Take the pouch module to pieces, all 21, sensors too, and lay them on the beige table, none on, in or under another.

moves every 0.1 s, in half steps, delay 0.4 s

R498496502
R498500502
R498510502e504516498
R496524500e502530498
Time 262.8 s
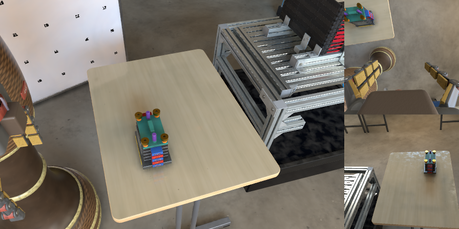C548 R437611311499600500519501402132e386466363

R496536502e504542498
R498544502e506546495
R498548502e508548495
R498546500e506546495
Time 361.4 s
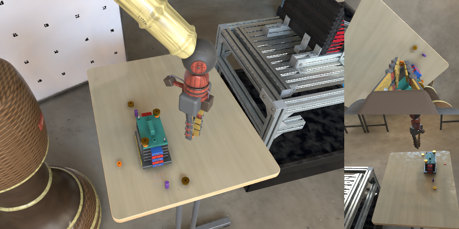C548 R519674382498600500439499421013e438538391

R496578500500544498500
R496562500500536498500
R496542502500520498500
R494526503
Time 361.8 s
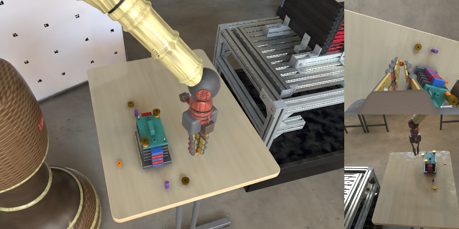C548 R521695381500600500412500453013e444553391

hold
R498500500
hold
hold
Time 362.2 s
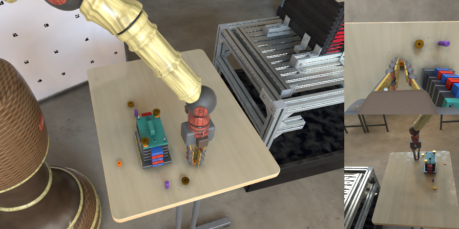C548 R521705381500600500405500468013e447560390

R498498500500500500523
hold
hold
hold
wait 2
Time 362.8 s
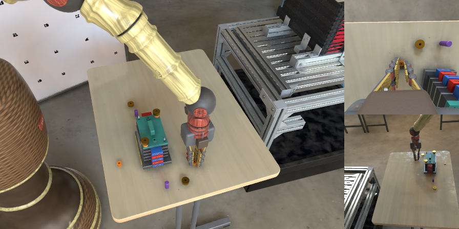C548 R521706381500600500405500468013e447560390

hold
hold
R496484502
R498460502
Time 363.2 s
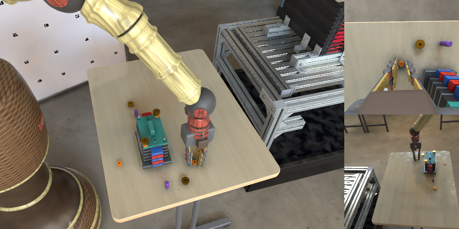C548 R521706381500600500405500468031e447560390

R498432500500508500500
R498408500500518500500
R496394500500528500500
R498388502500536500500
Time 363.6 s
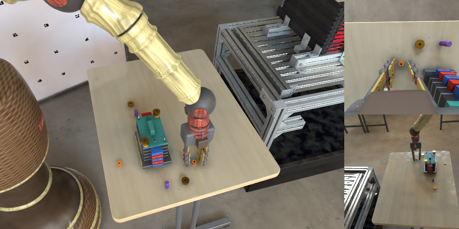C548 R520704381500600500405500468036e446558390

R487396511500544502500
R471414527500548502500
R451442548500550502500
R433472566500550502500
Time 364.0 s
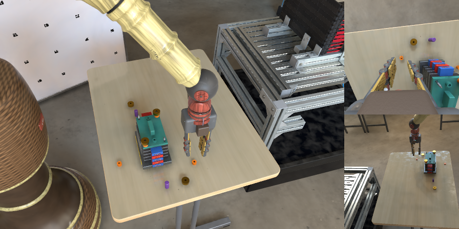C548 R521684381501600500401501483036e440543391

R420494575500550502500
R418500577500550500500
R423500573502550500500
R431500566502546502500
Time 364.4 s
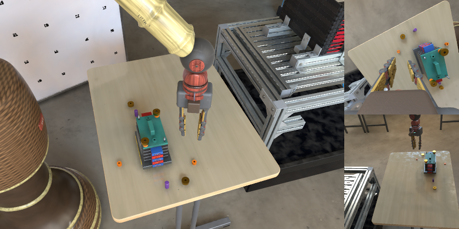C548 R513669388501600500402501519036e431530396

R443502552502542502500
R456502541502538502500
R471498525502526502500
R485498510
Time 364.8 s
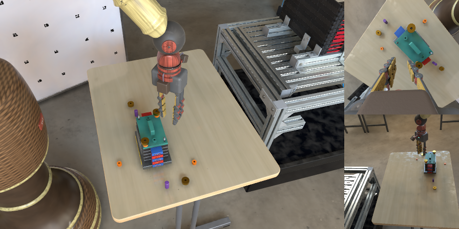C548 R497669405501600499416501554036e423522404

R496498500500502500500
hold
hold
hold
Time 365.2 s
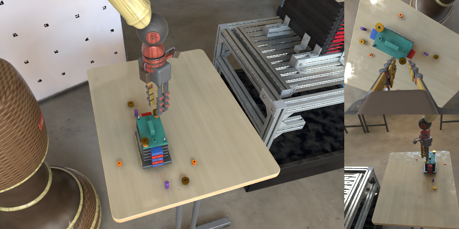C548 R488670413500600500431500572036e420520407

hold
R498512498
R500526498
R500530498
R502520498502502500500
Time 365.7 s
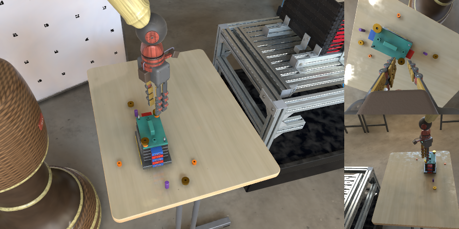C548 R489670413500600500431501572036e420520408

R498510498
hold
hold
hold
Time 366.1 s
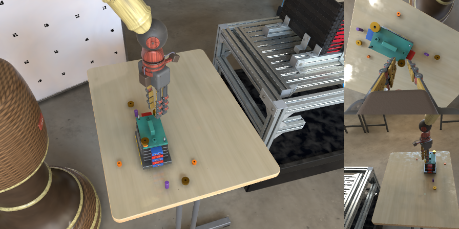C548 R489675413500600500431500572036e422523408

hold
R498498498500500500483
hold
hold
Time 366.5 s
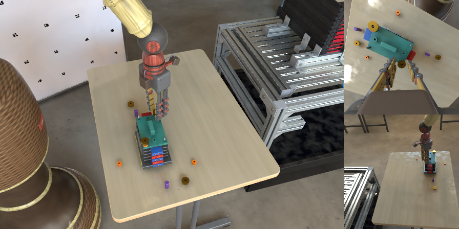C548 R489677412500600500431500573036e423524407

R498496500
hold
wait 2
R498496498
R498496498500500500494
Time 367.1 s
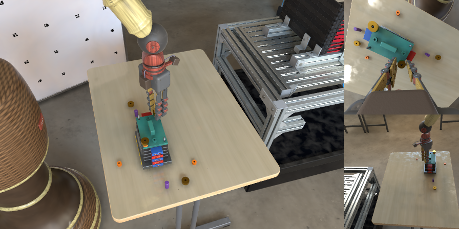C548 R489677412500600500431500573024e423525408

hold
R498496498500476500500
R498496498498432500500
R498496498498400500500
R498496498500390500500
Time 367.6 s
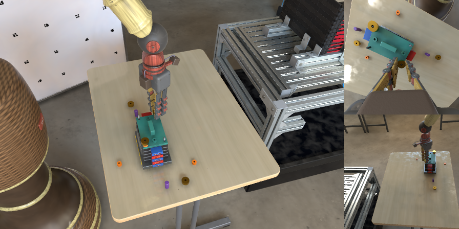C548 R489677413500600500431500573023e423524408

R498496498500390500500
R498496498500392500500
R500494498500392500500
R500494498500390500500
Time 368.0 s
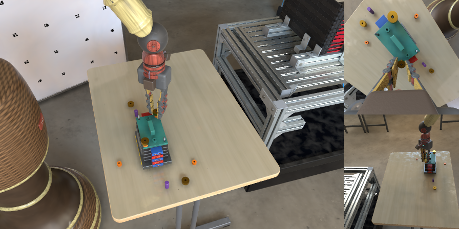C548 R489677413500600500401500517023e423525408

R500494498500390500500
R500494498500390498500
R500494500500390498500
R500494500498390500500
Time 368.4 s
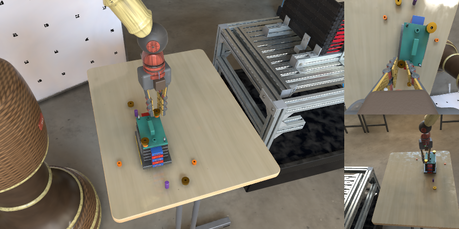C548 R489677412500600500420500440023e423524408

R500494500498392500500
R498494500500392500500
R498494500500390498500
R498494500500390498500
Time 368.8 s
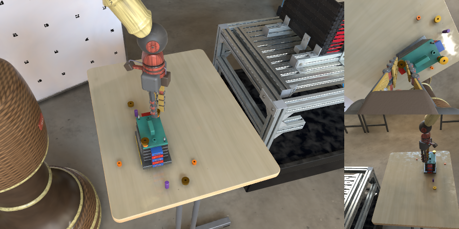C548 R489677412500600500490500401023e423525408

R498492500500392500500
R498492500498392500500
R498492500498390500500
R498492500500390500500
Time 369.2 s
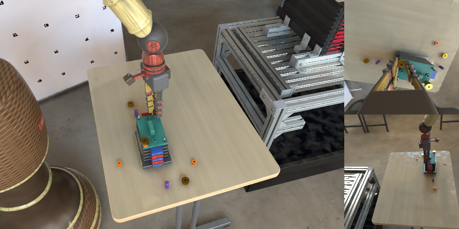C548 R489677412500600500566500425023e423524408

R498492500500392500500
R498492500500392500500
R498492500500390500500
R498492500500390500500
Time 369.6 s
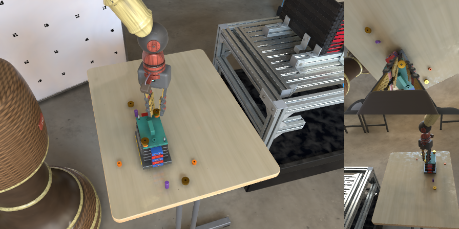C548 R489677412500600500600500497023e423524408

R496492500500416500500
R496492498500460500500
hold
hold
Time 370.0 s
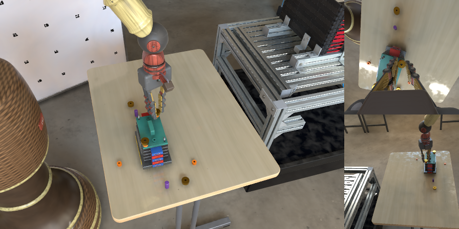C548 R489677412500600500570500571023e423524408

R498496498500500500500
hold
hold
hold
R498496498500500500510
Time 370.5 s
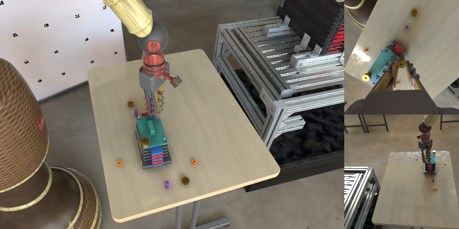C548 R489676412500600500557500582023e423524408

hold
hold
hold
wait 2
R498498500500504500500
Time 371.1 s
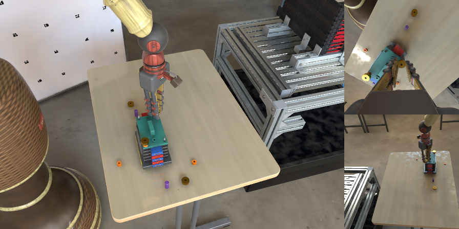C548 R489677412500600500556500583023e423524408

R498496500500538500500
R498494500500580500500
R498494498500602500500
R498496498500608500500
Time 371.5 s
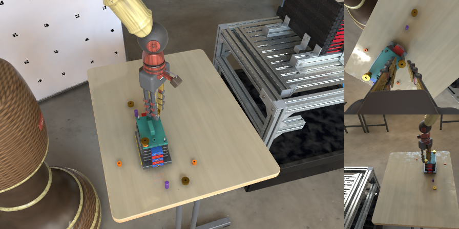C548 R489676412500600500557500582033e423524408

R498496498500610500500
R498496500502610500500
R498498500502608498500
R498498498500608500500
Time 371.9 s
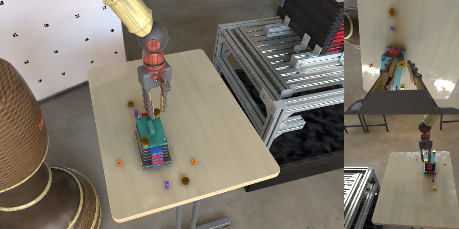C548 R489676412500600500596500527033e423524408

R498498498500608500500
R500496498500610500500
R498496500502610500500
R498496500502608500500
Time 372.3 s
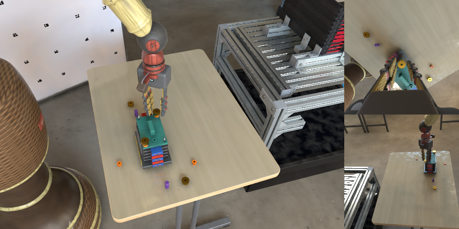C548 R489676412500600500585500448033e423524408

R498498498500608500500
R498498498500610500500
R498498498502610500500
R498498498502608500500
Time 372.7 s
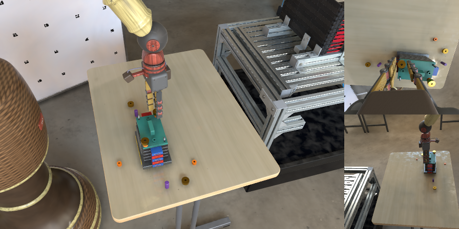C548 R489676413500600500520500402033e423524408

R498496498502608500500
R498496500500608500500
R498496500500608500500
R498498500502610500500
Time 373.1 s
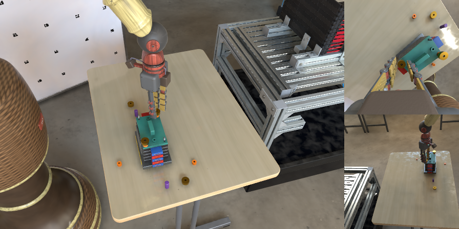C548 R489676412500600500442500419033e423524408

R498498498502610500500
R498498498500608500500
R500496498500608500500
R500496500500606500500
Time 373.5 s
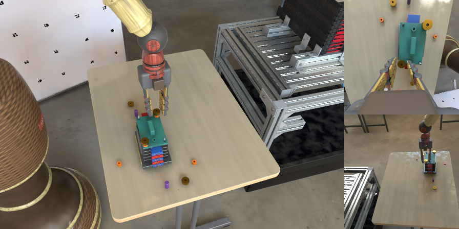C548 R489676413500600500401500487033e423524408

R498498500500572500500
R498498500500528500500
hold
R498496498500500498500
